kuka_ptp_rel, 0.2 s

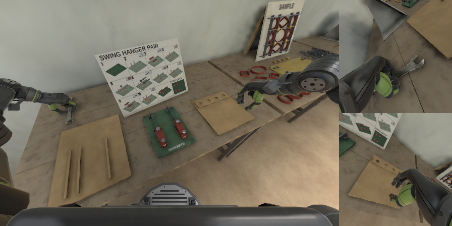R joints 122 81 -112 122 82 -63 29, 435 -318 119, -1 -1 -100, 97 25 -1, 24, tips 15 27 124, 24 66 125, 6 66 125, -10 40 66, -21 39 59. L joints 82 56 -97 22 140 -85 -100, 505 546 -13, 2 -2 -100, -49 87 -2, 4, tips 17 -33 106, 18 -60 108, 6 -44 69, -10 -40 61, -21 -39 55. Torso joints 328. Base. Head 0 50. Camera 99 0 463, 64 0 -77, 0 -100 0

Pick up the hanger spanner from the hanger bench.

R: PTP_REL {A1 0.03, A2 0.09, A3 0.02, A4 0.08, A5 -0.01, A6 -0.04, A7 -0.01}
R: GRIP(24.2)
L: PTP_REL {A1 1.45, A2 1.17, A3 0.04, A4 2.04, A5 -0.98, A6 -0.11, A7 1.32}
L: GRIP(0.0)
L: SET_middle({middle_x 0.1, middle_y -0.1, middle_z -2.7})
L: SET_ring({ring_x 0.1, ring_y 0.3, ring_z -2.5})
L: SET_little({little_x -0.7, little_y -0.1, little_z -1.4})
